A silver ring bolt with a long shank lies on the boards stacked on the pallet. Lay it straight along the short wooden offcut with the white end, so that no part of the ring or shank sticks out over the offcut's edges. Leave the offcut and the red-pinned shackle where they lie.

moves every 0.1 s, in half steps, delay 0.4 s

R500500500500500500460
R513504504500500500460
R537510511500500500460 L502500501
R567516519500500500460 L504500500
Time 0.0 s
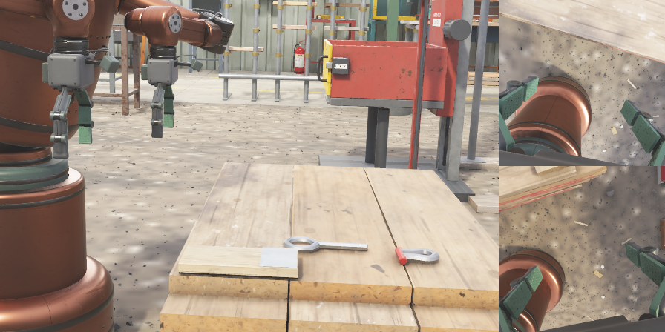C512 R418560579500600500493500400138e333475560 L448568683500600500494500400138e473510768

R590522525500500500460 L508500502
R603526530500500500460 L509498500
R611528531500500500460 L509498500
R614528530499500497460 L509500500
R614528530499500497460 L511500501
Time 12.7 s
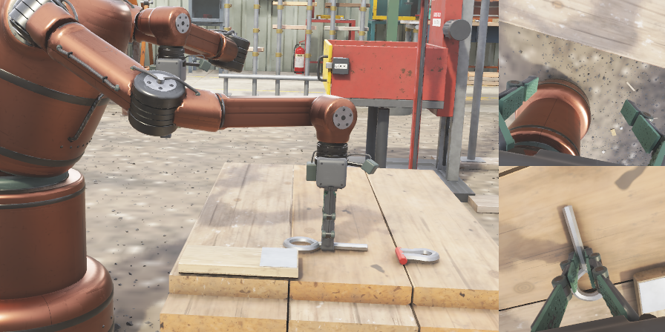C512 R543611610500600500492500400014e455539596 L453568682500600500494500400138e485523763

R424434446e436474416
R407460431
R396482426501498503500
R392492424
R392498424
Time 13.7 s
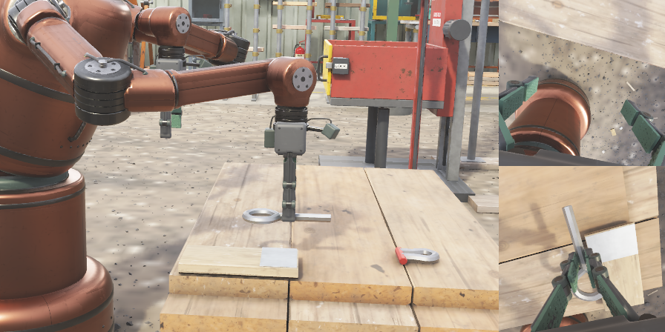C512 R521591594501600500493500400014e432530571 L453568682500600500494500400138e485523763

R473532483
hold
R496504498499500502500
hold
L499500502
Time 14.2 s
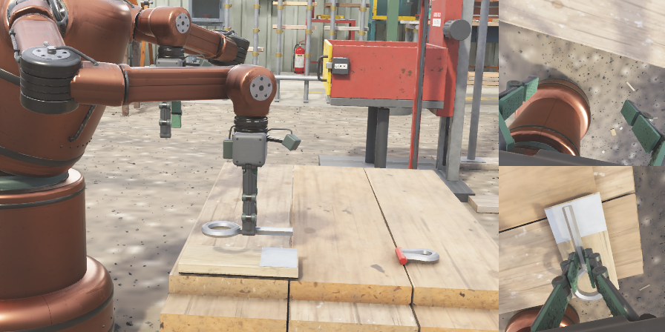C512 R501595579501600500493500400014e413525560 L453568682500600500494500400138e485523763

hold
R498504499
R497514501
R497526501
R499528502
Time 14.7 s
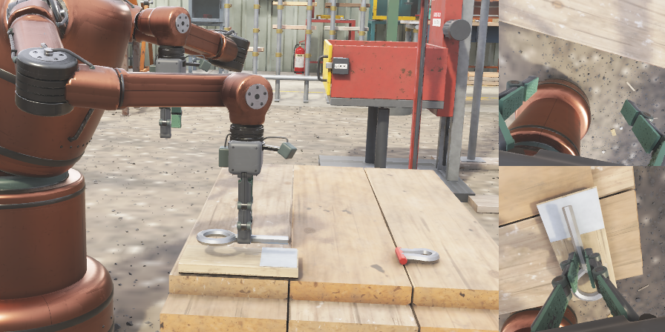C512 R500598579500600500493500400014e412526560 L453568682500600500494500400138e485523763

R500524500
R500516500
R500508500
hold
hold
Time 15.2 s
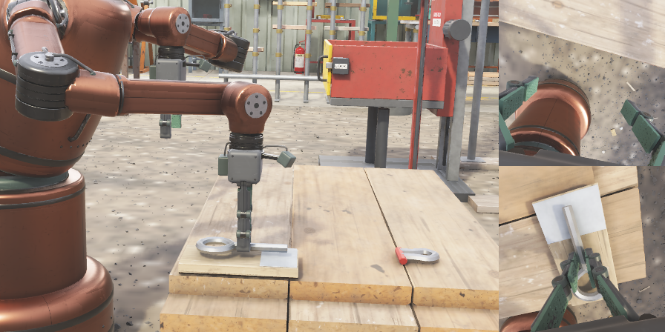C512 R499602579500600500493500400014e412528561 L453568682500600500494500400138e485523763

R499498502500500500535
R499500502
hold
hold
hold
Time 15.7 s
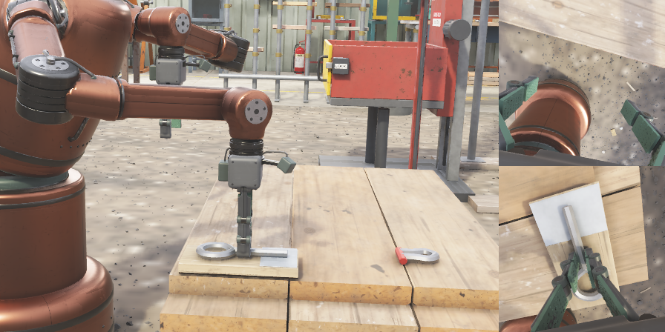C512 R500604579500600500494500400015e412529561 L453568682500600500494500400138e485523763

hold
R500498500
R500482500
R497456501
R491422500e493452483
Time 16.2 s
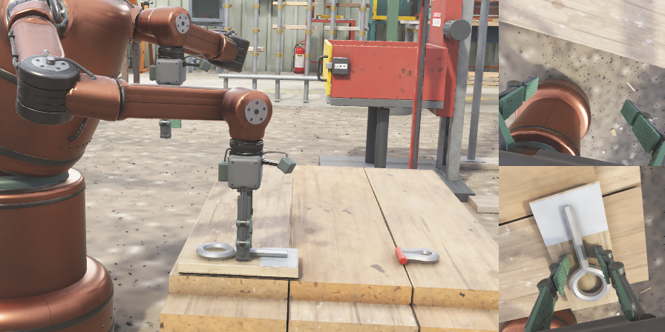C512 R500605579500600500493500400049e412529561 L453568682500600500494500400138e485523764

R482396500e486434478
R469386501
R454384503
R445400505
R445422505
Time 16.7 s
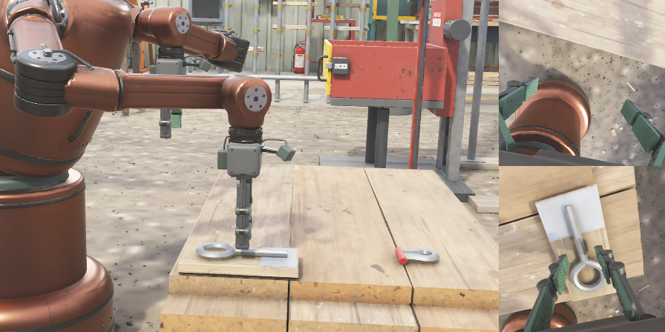C512 R499597579500600500494500400049e411526560 L453568682500600500494500400138e485523763

R456450503
hold
R490490502
hold
hold
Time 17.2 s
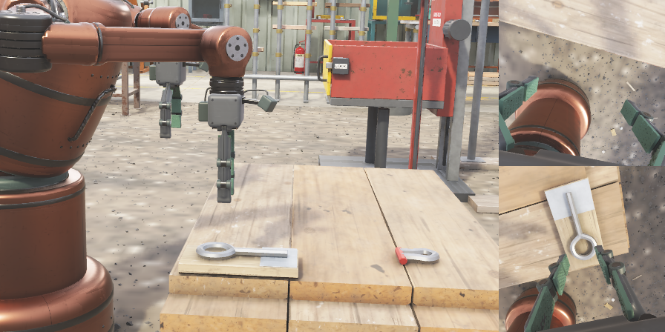C512 R489575579501600499493500400049e403508555 L453568682500600500494500400138e485523763

hold
hold
hold
hold
hold
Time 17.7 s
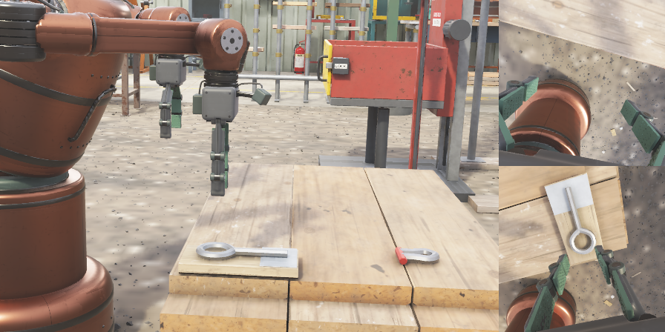C512 R487573580500600500493500400049e401504554 L453568683500600500494500400138e485523763

hold
hold
hold
hold
hold
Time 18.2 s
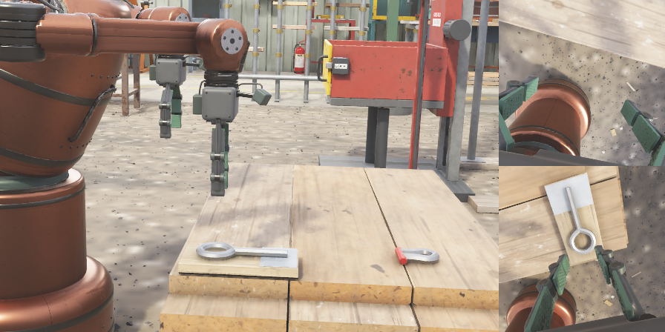C512 R487573580500600500493500400049e401504554 L453568682500600500494500400138e485523763

hold
hold
hold
hold
hold
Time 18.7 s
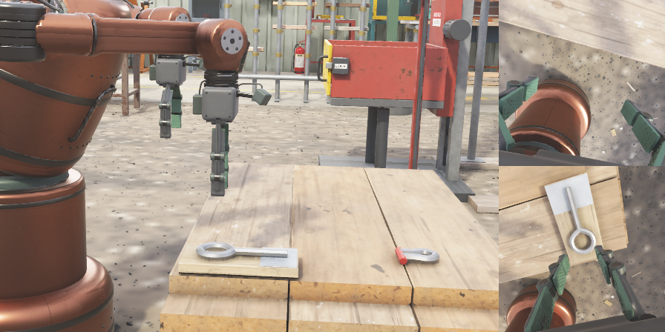C512 R487573580500600500493500400049e401504554 L453568682500600500494500400138e485523763

done
